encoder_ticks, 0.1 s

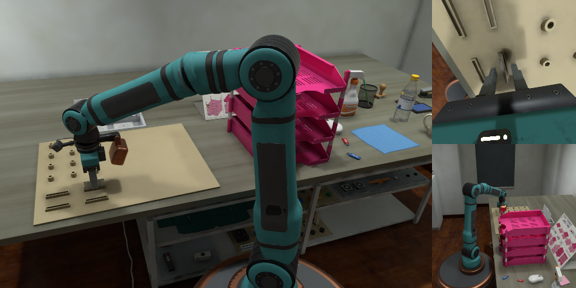R joints -45 3 115 0 62 142, 473 416 39, 0 0 -100, 99 -12 0, 32. Camera -483 514 734, 75 -41 -52, -46 -89 4
1534,2083,3353,2048,2756,3662,32

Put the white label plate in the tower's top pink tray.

1532,2082,3355,2044,2753,3665,0
